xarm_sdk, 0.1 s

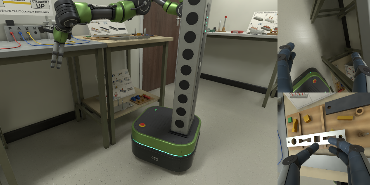R 447 -149 1006, 46 10 -88, -35 -89 -28, 20, tips 0 -19 145, 12 18 147, -12 18 146. L 387 587 823, 44 6 -90, 72 -62 31, 126, tips 0 75 145, 12 -74 147, -12 -74 147. Base. Camera -309 1108 974, 42 -82 -39, -89 -46 1
right.set_servo_cartesian([446.7, -149.3, 1006.3, -162.4, -22.3, -28.1])
right.set_gripper_position(138)
right.move_thumb(0.0, -19.3, 145.4)
right.move_index(11.5, 18.5, 146.7)
right.move_middle(-11.5, 18.1, 146.3)
left.set_servo_cartesian([386.7, 587.3, 822.6, 160.9, -18.3, 55.2])
left.set_gripper_position(850)
left.move_thumb(0.0, 75.2, 145.4)
left.move_index(11.5, -74.1, 146.5)
left.move_middle(-11.5, -74.1, 146.5)
base.move(0.0, 0.0, 0.0)

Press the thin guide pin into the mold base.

right.set_servo_cartesian([435.6, -200.4, 1014.1, -168.3, -11.6, -35.9])
right.set_gripper_position(136)
right.move_thumb(0.0, -18.9, 145.8)
right.move_index(11.5, 18.3, 146.9)
right.move_middle(-11.5, 18.4, 146.3)
left.set_servo_cartesian([386.9, 587.3, 822.4, 160.9, -18.4, 55.2])
